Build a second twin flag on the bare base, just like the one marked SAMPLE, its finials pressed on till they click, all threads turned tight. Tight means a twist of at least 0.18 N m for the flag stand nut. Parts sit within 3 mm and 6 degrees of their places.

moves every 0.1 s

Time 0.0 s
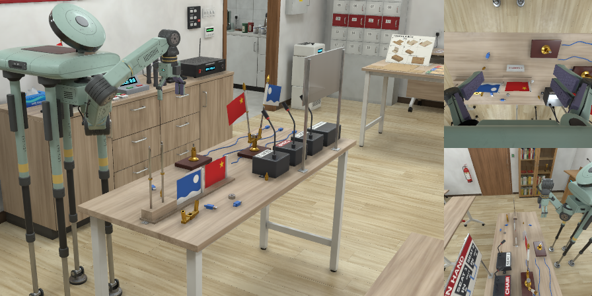C518 R448624813500600500555500584120e387606761

hold
R500497500
R500490500e500491500
R500484500e500483499
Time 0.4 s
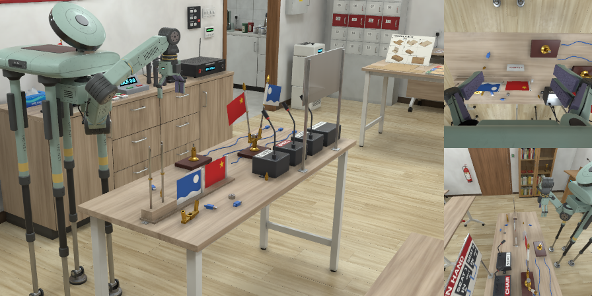C518 R448621813500600500555500584120e387605761

R500481500e499479499
R500485500e499483499
R500491500
hold
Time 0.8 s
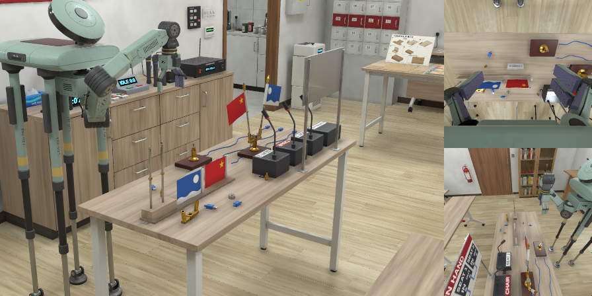C518 R448616813500600500555500584120e387598761

hold
hold
hold
hold
R501498501500500499500
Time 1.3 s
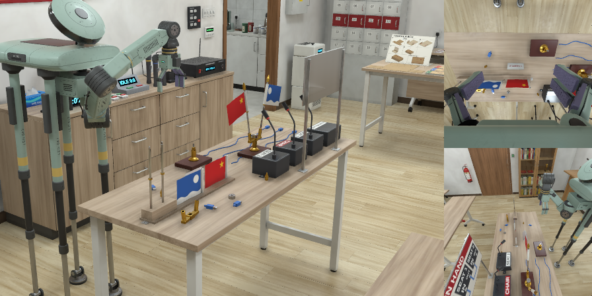C518 R448616813500600500555500584120e387598761

R502493504501499497500
R504487507501497494500e506501501
R506480511502496492500e509502501
R507475514503496490500e511501503
